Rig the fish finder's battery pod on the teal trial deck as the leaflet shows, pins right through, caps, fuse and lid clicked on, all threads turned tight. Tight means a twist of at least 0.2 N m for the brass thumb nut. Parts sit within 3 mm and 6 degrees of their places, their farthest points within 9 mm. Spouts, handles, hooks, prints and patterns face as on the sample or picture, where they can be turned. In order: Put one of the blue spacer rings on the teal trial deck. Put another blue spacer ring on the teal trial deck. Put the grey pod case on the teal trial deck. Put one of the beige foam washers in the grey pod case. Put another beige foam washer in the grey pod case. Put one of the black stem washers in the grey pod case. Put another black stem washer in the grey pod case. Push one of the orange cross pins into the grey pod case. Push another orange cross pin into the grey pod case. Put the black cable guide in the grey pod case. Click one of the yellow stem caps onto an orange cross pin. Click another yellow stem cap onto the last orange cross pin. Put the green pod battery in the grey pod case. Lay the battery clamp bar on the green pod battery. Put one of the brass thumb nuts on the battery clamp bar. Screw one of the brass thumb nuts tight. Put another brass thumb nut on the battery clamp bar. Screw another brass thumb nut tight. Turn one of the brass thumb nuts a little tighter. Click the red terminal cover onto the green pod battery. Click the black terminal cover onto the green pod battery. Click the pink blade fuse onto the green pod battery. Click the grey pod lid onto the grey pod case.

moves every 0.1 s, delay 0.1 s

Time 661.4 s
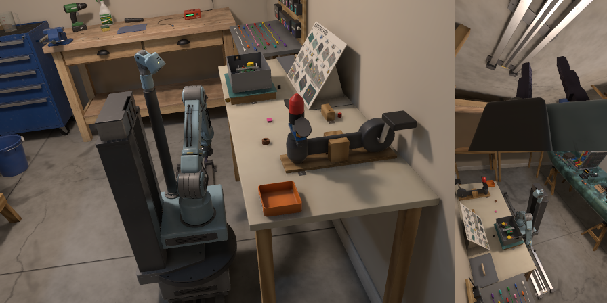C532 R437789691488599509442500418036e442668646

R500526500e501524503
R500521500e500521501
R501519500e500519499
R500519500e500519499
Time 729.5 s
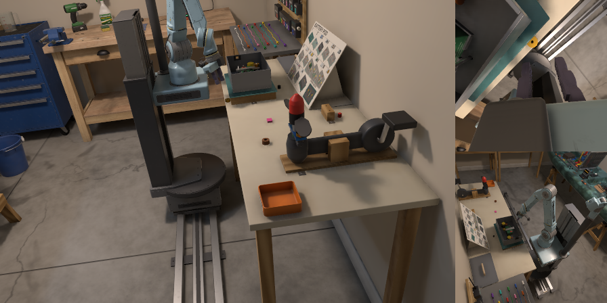C532 R475656656526596487456500410033e436537696

R501515501500476498500
R501521501500474498500
R501527501500474498500
R502526501500482498500
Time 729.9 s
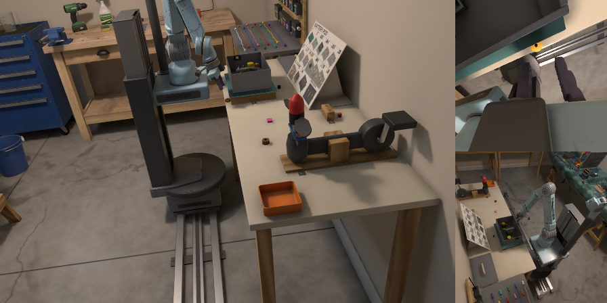C532 R475664656531595497491500400033e430542681

R504521501500492499500
R503513502
hold
hold
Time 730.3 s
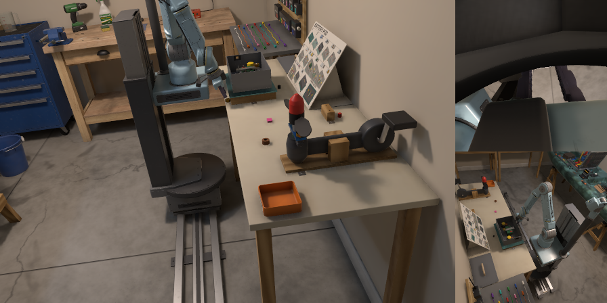C532 R476673657533594503508500400033e429550668

R500499500500500500500
R500500500
R502506500500500499500
R504514500
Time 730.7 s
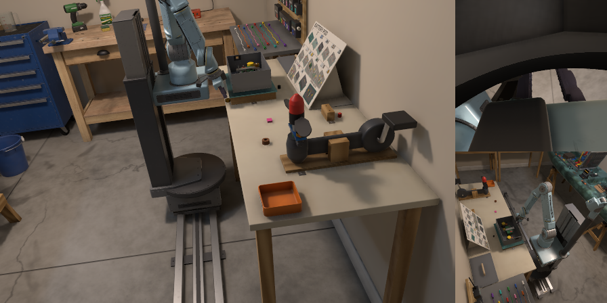C532 R476673657533594503508500400033e429550668

R505516500
R506514500
R504509500
hold
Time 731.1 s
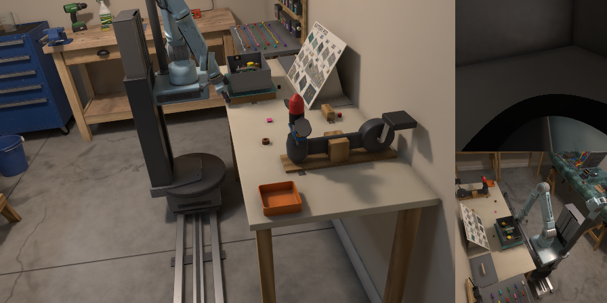C532 R479680657534594503509500400033e430556661

hold
R499500500500500500467
hold
R500500500
